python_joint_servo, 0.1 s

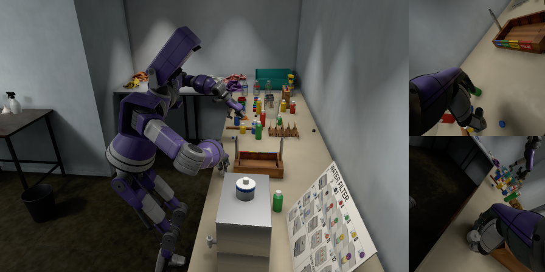R joints 100 44 -108 123 53 -35 -2, 372 -15 19, 21 0 -98, 0 100 0, 23, tips 15 27 124, 24 66 125, 7 65 125, -10 40 61. L joints 123 100 -106 127 63 -51 18, 409 390 143, 4 17 -98, -97 25 0, 24, tips 16 -17 107, 17 -69 108, 6 -44 75, -10 -40 66. Torso joints 437. Base. Camera 518 -1245 818, -17 89 -43, 98 17 -4
right.servo_j([1.752, 0.762, -1.893, 2.148, 0.921, -0.610, -0.031])
right.gripper.move(0.023)
right.move_thumb(0.015, 0.027, 0.124)
right.move_index(0.024, 0.066, 0.125)
right.move_middle(0.007, 0.065, 0.125)
right.move_ring(-0.010, 0.040, 0.061)
left.servo_j([2.146, 1.749, -1.849, 2.222, 1.108, -0.888, 0.308])
left.gripper.move(0.024)
left.move_thumb(0.016, -0.017, 0.107)
left.move_index(0.017, -0.069, 0.108)
left.move_middle(0.006, -0.044, 0.075)
left.move_ring(-0.010, -0.040, 0.066)
torso.move(0.437)
base.move(0.000, 0.000, 0.000)

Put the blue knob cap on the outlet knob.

right.servo_j([1.836, 0.775, -1.905, 2.196, 0.979, -0.626, -0.016])
right.gripper.move(0.008)
right.move_thumb(0.016, 0.040, 0.121)
right.move_index(0.023, 0.060, 0.123)
right.move_middle(0.006, 0.057, 0.122)
right.move_ring(-0.010, 0.040, 0.060)
left.servo_j([2.105, 1.772, -1.900, 2.219, 1.003, -0.820, 0.328])
left.gripper.move(0.016)
left.move_thumb(0.017, -0.023, 0.106)
left.move_index(0.017, -0.066, 0.107)
